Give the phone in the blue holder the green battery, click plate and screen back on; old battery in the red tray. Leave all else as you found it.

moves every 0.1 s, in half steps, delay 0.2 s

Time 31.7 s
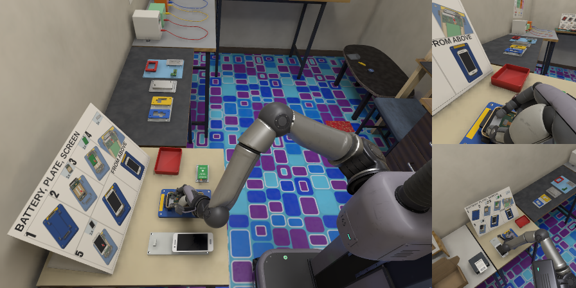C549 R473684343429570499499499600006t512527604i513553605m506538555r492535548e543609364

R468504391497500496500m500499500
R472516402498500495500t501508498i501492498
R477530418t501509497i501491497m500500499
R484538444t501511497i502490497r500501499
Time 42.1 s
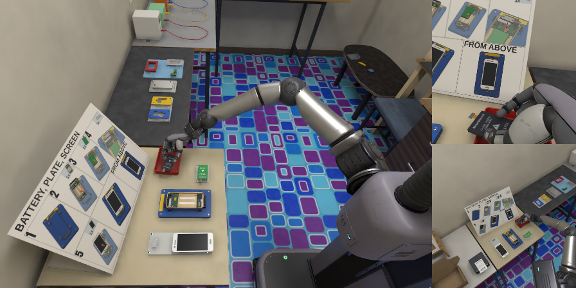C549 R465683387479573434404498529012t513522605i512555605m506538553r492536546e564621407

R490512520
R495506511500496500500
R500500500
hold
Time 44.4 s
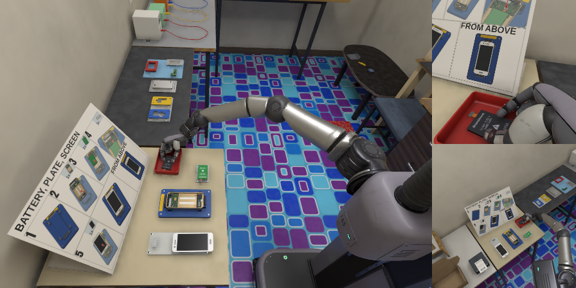C549 R462693393487572432401498517012t513521605i512555605m506538553r492536546e557634403

Rt500495500i500507500m500499505r500497506
Rt500494500i500507500r500499505
Rt500496500i500504500m500500502r500501504
Ri500501500m500500504
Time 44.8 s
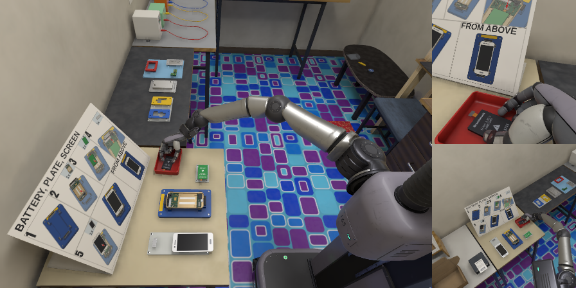C549 R462693393487572432401498517017t512519605i512560605m506537558r492533553e557634403

hold
hold
hold
R503486499
R505472498t500501500
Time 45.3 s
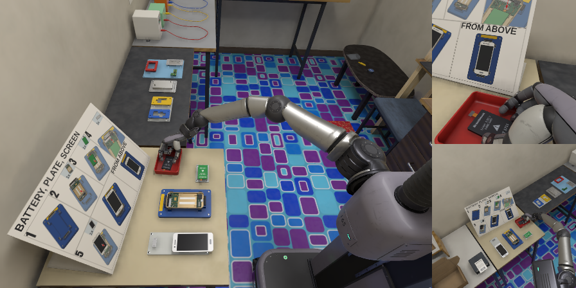C549 R462693393487572432401498517021t512516604i512562605m506537562r492534556e557634403

R522456496500498500500t501506499i501495499r500500499
R544448489499494502500t500502500i500498500r500499500
R574460484495488502500t501507499i501494499r500500499
R594476479491484500500t500499500i500501500r500499500
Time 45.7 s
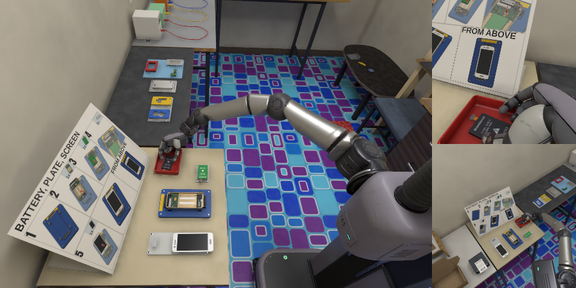C549 R463690393487572432401498516019t513517604i513562605m506537562r492534556e558631404

R607490476494482499500t500506499i500494499m500500499r500500499
R610496474496480498500t499497501i499502501m500500501r500500501
R606504474500480500500
R596512475501482498500r500500501
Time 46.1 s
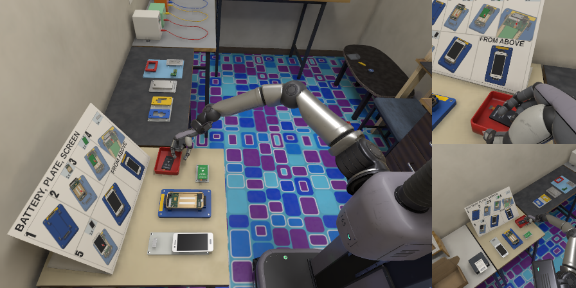C549 R477685390492569429400498510014t513521604i513558605m506537562r492533555e570625413

R573520481
R549520487
R527514491500496500500
hold
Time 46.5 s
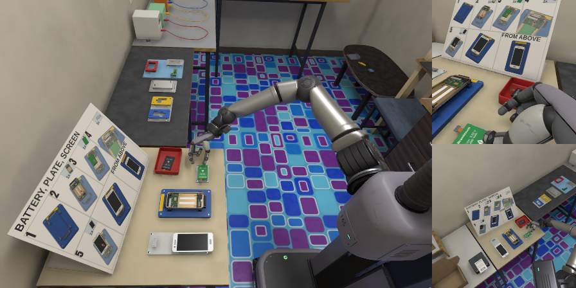C549 R493687386499570428400498500017t512519605i512560606m506537563r492534556e583625419

R504502497
hold
hold
hold
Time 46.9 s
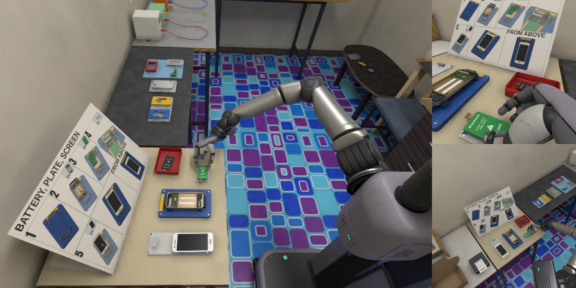C549 R496689385500570428400498498017t512519605i512560606m506537563r492534556e586626421

R499504488500502500500
R498512479
R498518477
R499518484
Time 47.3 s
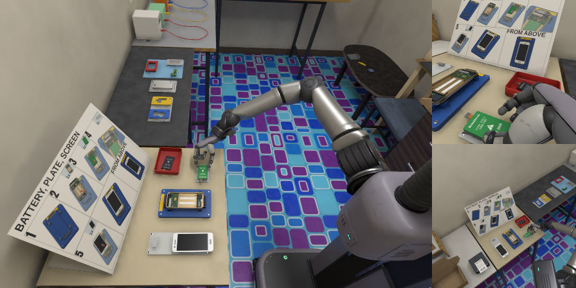C549 R496689385500569428400498499017t512519605i512560606m506537563r492534556e585626420

R499512493
R500506496
hold
hold
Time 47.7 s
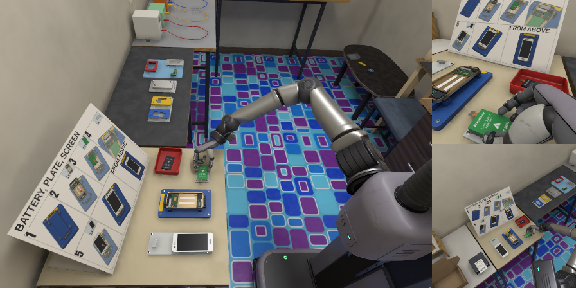C549 R496692382500570428400498499017t512518605i512560606m506537563r492534556e584627420

hold
Rt500502500i500494500
hold
Ri500494500
R501500498t500503499
Rt500509498i501492498m500500499r500500499
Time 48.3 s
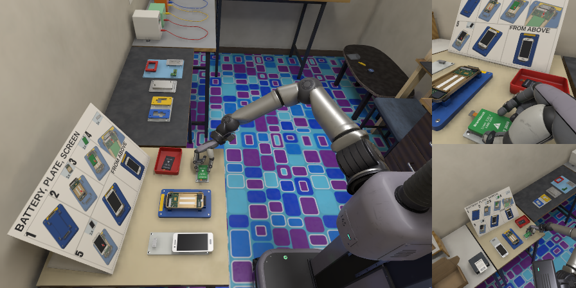C549 R496692382499569428400498499015t513519605i512557606m506537563r492534556e584627420

Rt501514497i502487496m500500497r500500497
Rt501515496i503485495
Rm500500497
Rm500500497r500500498
R501498498r500500498
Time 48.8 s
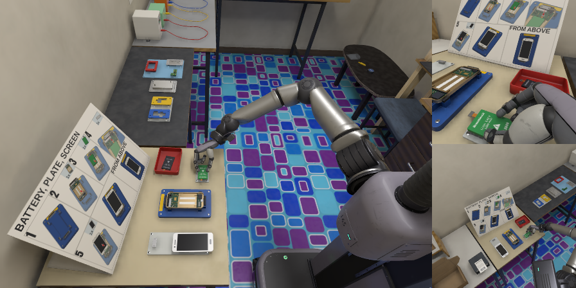C549 R496692382499569428400498499011t513521605i513555606m506537560r492534553e584627420

R501496498m500500497r500500498
R501492498t500513497i501487496r500500498
R501488498t500508498i500491497m500500497r500500498
R501484498t500507499i500493498r500500498
R501482498r500501498
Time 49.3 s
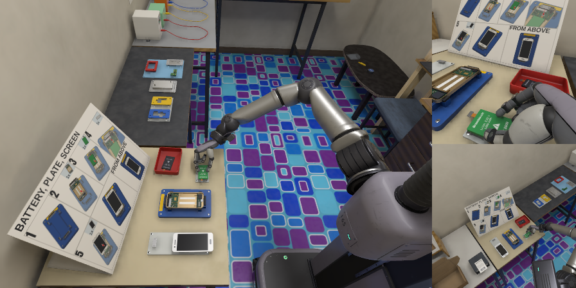C549 R496692382500570428400499499011t513522605i514555606m506537557r492534551e584627420

R501482498
R501482498
R501488498
hold
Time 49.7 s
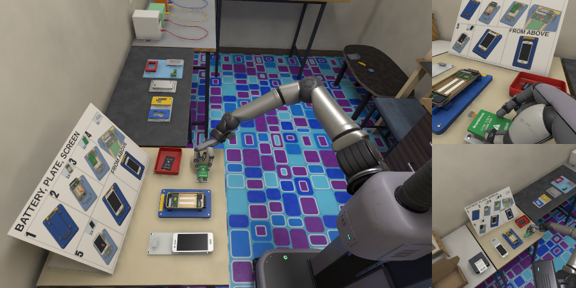C549 R496689382499570428400498499012t513521605i513555606m506537555r492534549e585626420

hold
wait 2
R498484490500506500500
R498472483500510500500
R494466472500518500500
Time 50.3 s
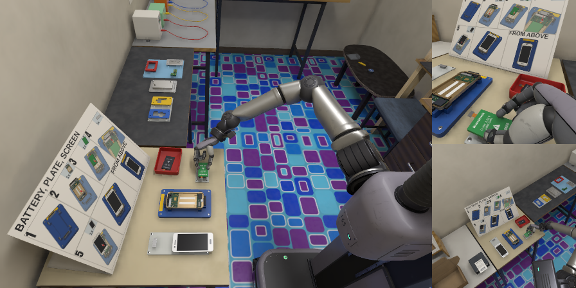C549 R496688382499569428400498499012t513521605i513555606m506537555r492535548e585625420

R494470468501526498500
R495480466501536498500
R495486470500542500500
R497492471500548500500
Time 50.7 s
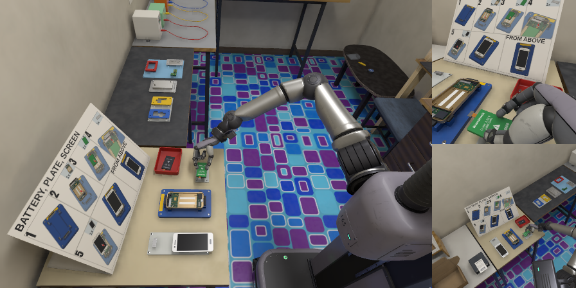C549 R495684379493569428400499508012t513521605i513555606m506537555r492535548e586622420

R497494471500550500500
R499496468501550498500
R497498467501550498500
R496500464501550498500
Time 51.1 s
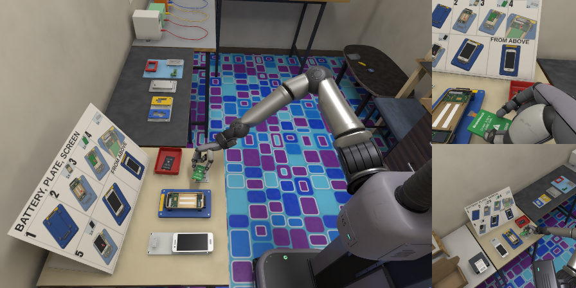C549 R493682374475569432406499534012t513521605i513555606m506537555r492535548e586614418

R493500465500550500500
R494500463500550500500
R494498463500550500500
R496498464501550498500
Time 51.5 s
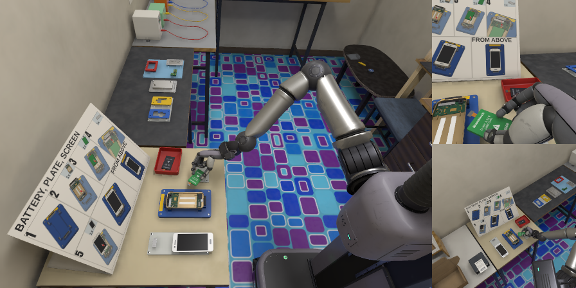C549 R492682369458570442420500559012t513521605i513555606m506537555r492535548e579606411

R494498463501550498500
R494500463501550498500
R493500465500550500500e437494434
R495500466500550500500
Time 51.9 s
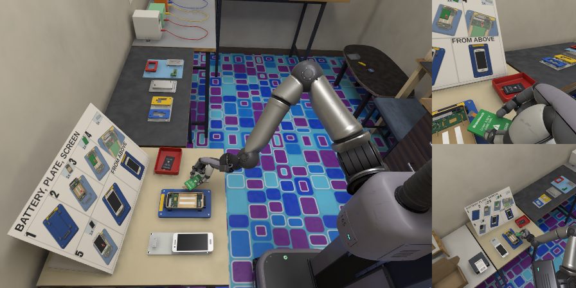C549 R490682364443570457440501580012t513521605i513555606m506537555r492535548e569602402

R495500466500548500500
R494500468501548498500
R493502470501548498500
R492506467500544500500
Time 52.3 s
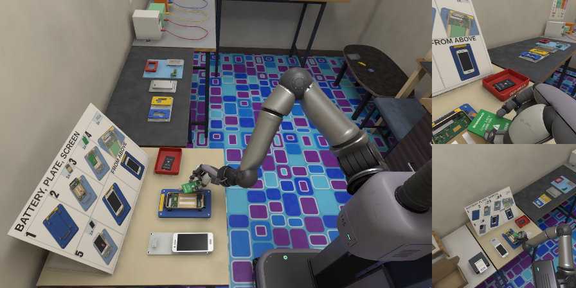C549 R489682359433570475466501594012t513521605i513555606m506537555r492535548e558601390

R492514462500536500500
R493522461500526500500
R493526465500518500500
R497520476500512500500
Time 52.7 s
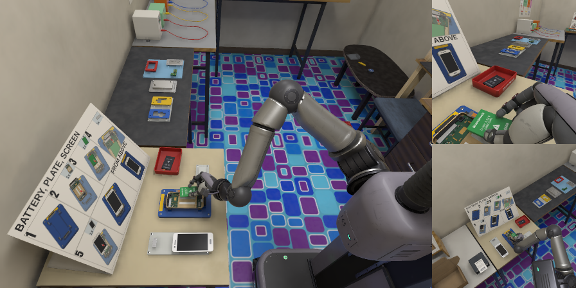C549 R487683354430571493491501600012t513521605i513555606m506537555r492535548e550603379

R497510487
hold
hold
hold
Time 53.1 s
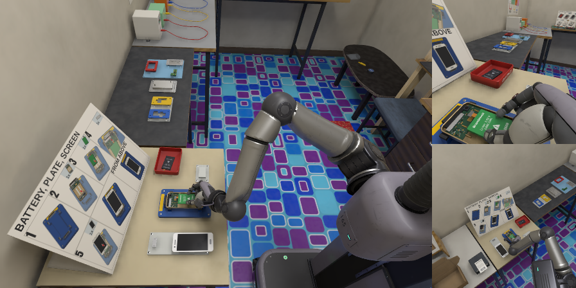C549 R486687350430571499500501600012t513521605i513555606m506537555r492535548e546607372

R501502498498498499500
R501506498
R502508501
R502508501
R503506499
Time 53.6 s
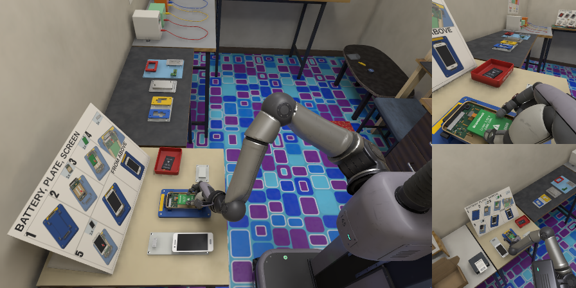C549 R486688350430571498499502600012t513521605i513555606m506537555r492535548e546608372

R501506498
R501504498
R501504498
R501504498t500508498i501492498r500501500
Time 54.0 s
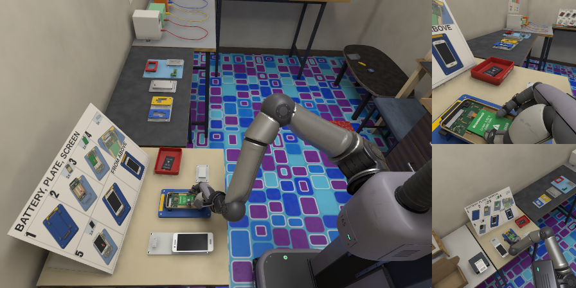C549 R486689350430571498499502600012t513521605i513555606m506537555r492535548e546608372

Rt500509497i501491497
R501500498t500511497i501489497m500501499r500501499
R501498498t501512496i502488496
R501496498t501514496i502487496
Rt501515496i502485495m500500499
R501494498t500511498i501490497
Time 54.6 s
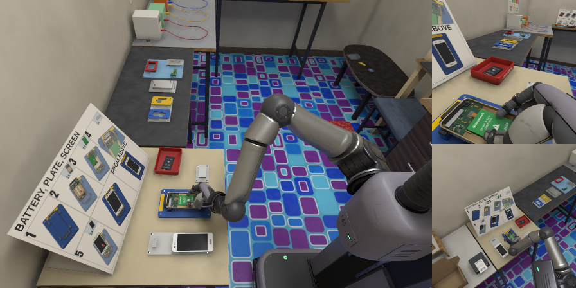C549 R486689350430571498499502600012t513521604i513555605m506538554r492536547e545608372

Rt500507498i500493498
Rt501508498
Rt501510498i501491498
Rt501511497i502489497
Rt501513497i502488496
Rt501511498i502489497m500500501
Rt501506499i501496499m500498503r500499503
Rt500499500i500503500m499499506r500498507
Rt500497500i500505500r500499506
Ri500506500r500499505
R503500499i500503500m500500502
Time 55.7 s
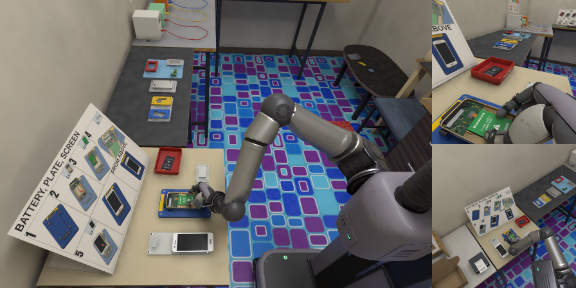C549 R486689350430571498499502600012t512521605i513556605m505536557r492534552e546608372

Rm500500502
Rr500500501
Rm500500502
Rm500500502
hold
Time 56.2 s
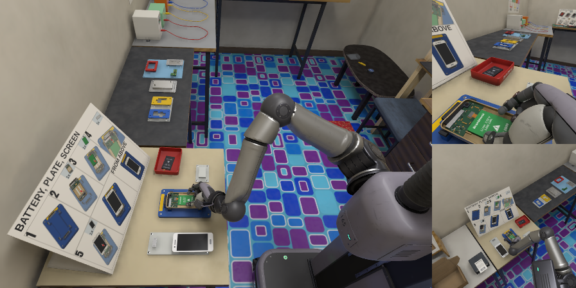C549 R486689350430571498499502600017t512519605i513560606m505536561r492534555e546608372

hold
R497490492
R492482480t501504500i500496500
R480476456501498503500t501506499i500495499
R467478433t501503500i500497500
R457486413502498505500t500505499i500495499
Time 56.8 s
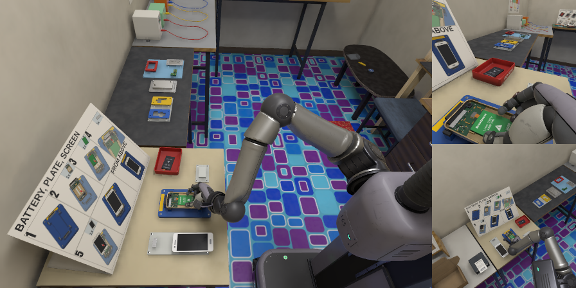C549 R484687348430571498499502600013t513521605i513558605m505536562r492534556e545607370

R451492403504498506500t500499500i500501500
R449498397503496504500t500499500i499500500
R449500397503496499500i500501500
R452506401502496496500
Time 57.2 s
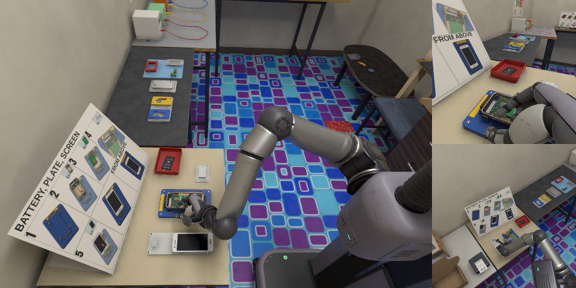C549 R477685335428569498498500600009t513524604i513556605m505536562r492534556e543610361

R455514412
R468520432501498498500
R478522455
R491516478
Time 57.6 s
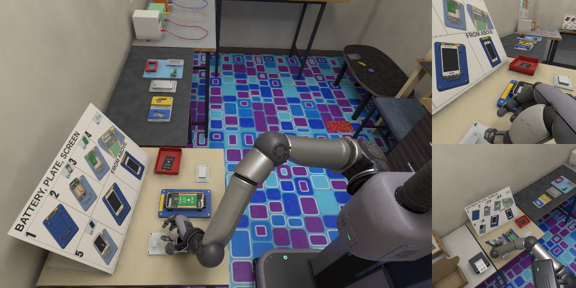C549 R469687319429571498497499600011t513522604i513556605m505536562r492534556e540618347

hold
R501500498
hold
hold
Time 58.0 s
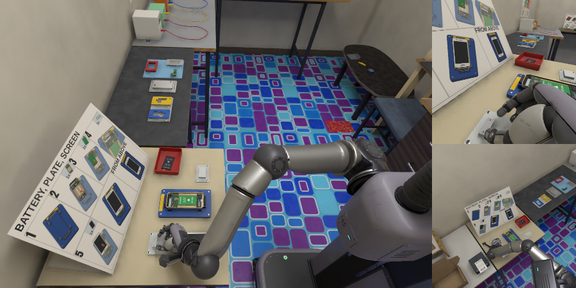C549 R467689315429571498496499600011t513522604i513556605m505536562r492534556e540623341

R491504500
R483512502500502500500
R480518503
R486518502
R493512501
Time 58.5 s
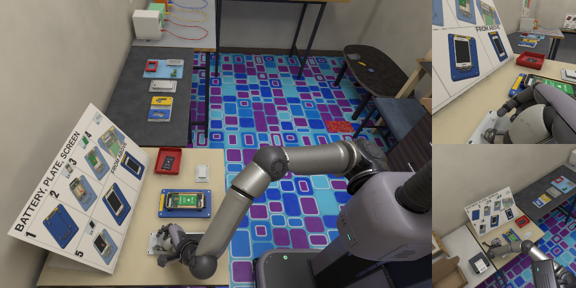C549 R465691315429571498497499600011t513522604i513556605m505536562r492534556e540624341

hold
hold
hold
Rt500505500i500497500
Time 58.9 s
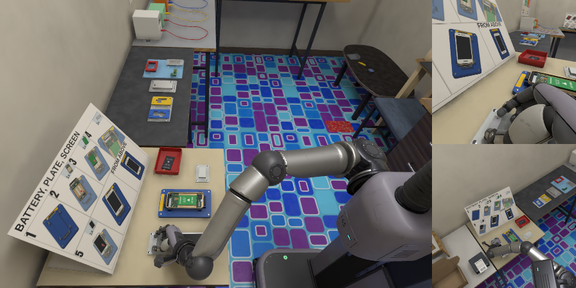C549 R463693315429571499497499600011t513522604i513556605m505536562r492534556e539627340

hold
Rt500505500
Rt500504500i500496500
Rt500504500
Rt500501500i500499500
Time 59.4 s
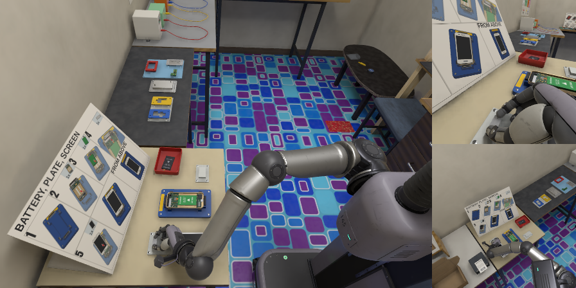C549 R463693315429571499497499600005t513527604i513554605m505536562r492534556e539627340

Rt500504499i500497499r500500499
Rt500508497i501492497m500500498r500500497
Rm500500497
hold
Rm500500497r500500498
Rm500500497r500500498
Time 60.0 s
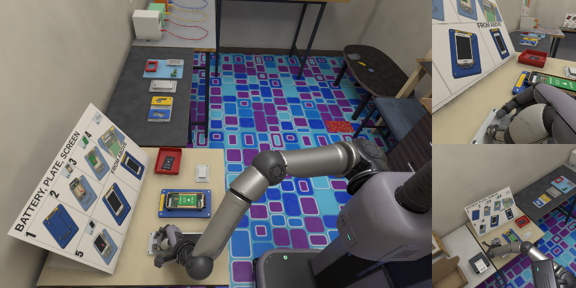C549 R463693315429571499497499600005t513527605i513553605m505536561r492534553e539627340

Rr500500498
hold
Rm500500497r500500498
hold
R503496499
R503492499m500501498r500501498
R503488499
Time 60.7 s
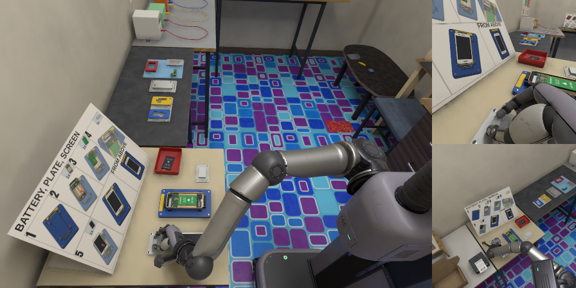C549 R463693315429571499497499600005t513527604i513553605m505536555r492534550e539627340

R500486500
R500486500
Rr500501499
R503494499
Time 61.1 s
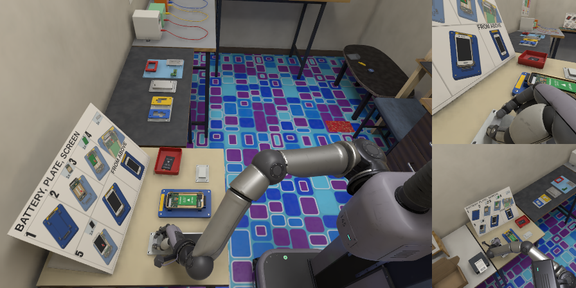C549 R463691315429571499497499600005t513527604i513553605m505537553r492535548e539626340

hold
hold
hold
hold
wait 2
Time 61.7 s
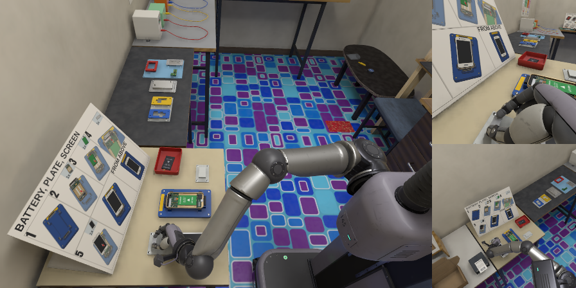C549 R463691315429571499497499600005t513527604i513553605m505537553r492536547e540626340

R502500501
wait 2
R503488504
R505476512
R512464533501502503500
R521460556
R529470580500502504500
R534482596500502504500
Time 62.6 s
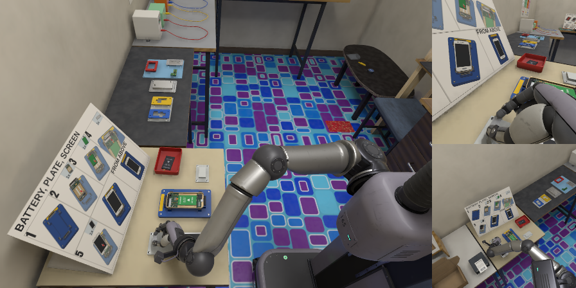C549 R464688317429571499497499600005t513527604i513553605m505537553r492536547e540623342

R536494604499502502500
R536498604498502499500
R535504599498504495500
R532508591
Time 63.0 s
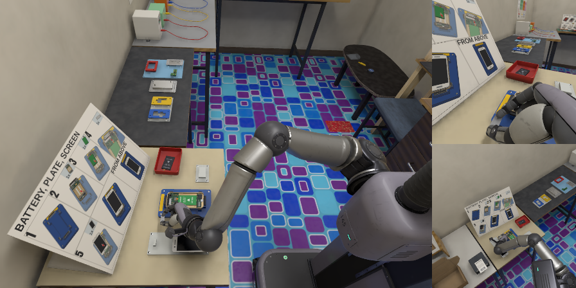C549 R469684332427569499498499600005t513527604i513553605m505537553r492536547e541614355

R525514569
R516514547
R510512523
hold
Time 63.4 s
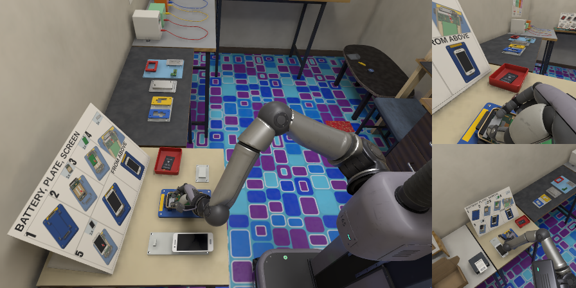C549 R474685348429570500500500600005t513527604i513553605m505537553r492536547e544610367

hold
hold
hold
R501502498499500497500
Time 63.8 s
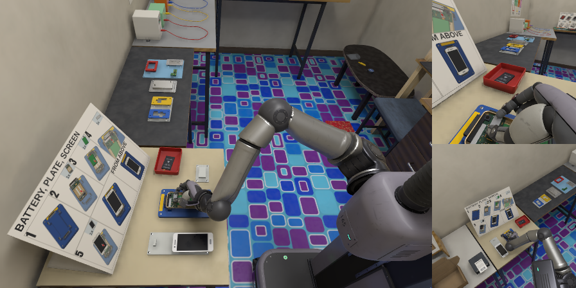C549 R475687351429571500500500600005t513527604i513553605m505537553r492536547e544610369

R501506498
R501508498
R501508498501500498500
R501506498
R501504498
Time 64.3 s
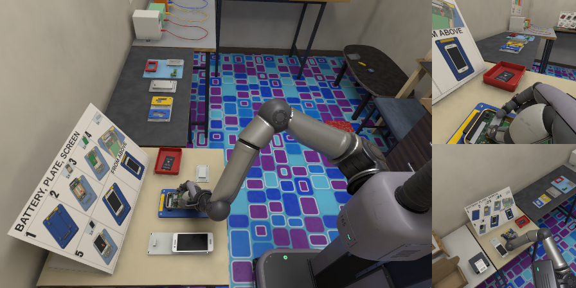C549 R475688351430571500500500600005t513527604i513553605m505537553r492536547e544611369

R503504499
hold
hold
hold
hold
